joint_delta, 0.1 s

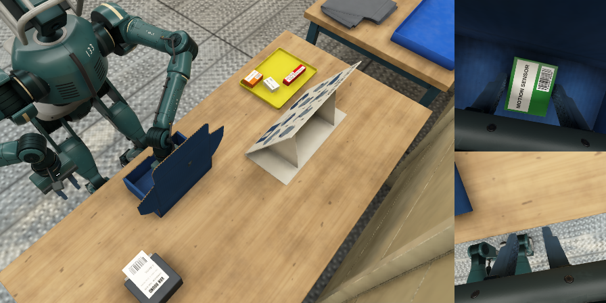R joints 127 68 -112 127 -79 87 -124, 373 -272 921, 15 0 -99, 0 -100 0, 35. L joints 105 7 -117 80 95 -63 72, 539 -1 805, 26 -1 -97, 0 -100 1, 65. Torso joints 263. Base. Camera 997 -320 1873, -32 41 -85, 76 65 3

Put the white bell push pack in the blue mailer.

L537512534503529454480500 B500500500
